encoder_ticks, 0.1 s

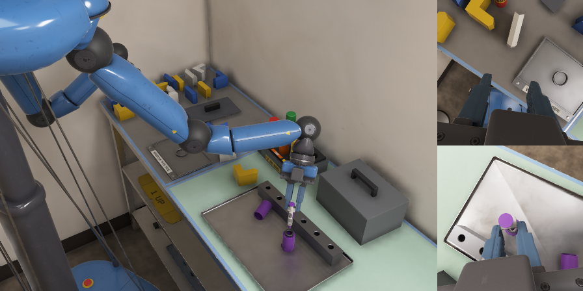R joints 52 34 63 -34 -109 106, 294 -683 166, -56 -14 -82, -24 97 0, 20. L joints -32 6 119 -11 -107 27, 457 27 213, 34 0 -94, 0 -100 0, 50. Torso joints 825. Base. Camera -564 -1024 1104, 65 45 -62, 55 -83 -3
2643,2434,2762,1665,807,3255,20,1680,2114,3402,1921,826,2358,50,825,0,0,2048

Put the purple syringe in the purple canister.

2636,2437,2733,1643,823,3256,15,1681,2113,3403,1921,826,2358,50,825,0,0,2048
